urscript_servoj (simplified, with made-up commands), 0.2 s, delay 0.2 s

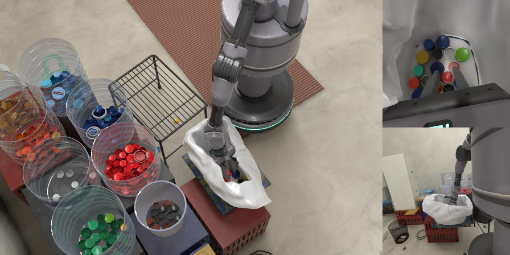R joints -31 117 44 60 27 44, 390 324 311, -5 40 -91, 99 11 0, 36. Torso joints 20. Camera 875 903 2199, -22 -41 -89, -83 56 -5
servoj([-0.5324, 2.0359, 0.7603, 1.0530, 0.4761, 0.7616])
rq_move(172)
set_torso([0.020])

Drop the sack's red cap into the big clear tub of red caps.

servoj([-0.5257, 2.0379, 0.7623, 1.0572, 0.4766, 0.7494])
